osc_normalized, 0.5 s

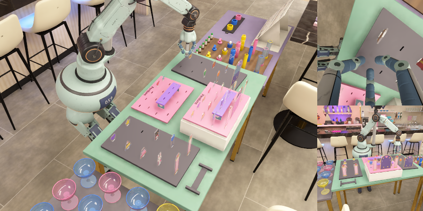R 300 418 83, 0 0 -100, 100 -8 0, 24, tips 0 -20 146, 17 10 147, -17 10 146. Base. Camera 859 -900 1019, -35 63 -69, 87 50 1

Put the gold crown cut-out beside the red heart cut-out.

[0.042, 0.325, -0.076, -0.007, -0.007, -0.028, 0.66, 0.000, 0.000, 0.000, 0.000, 0.000, 0.000, 0.000, 0.000, 0.000, 0.000, 0.000, 0.000]
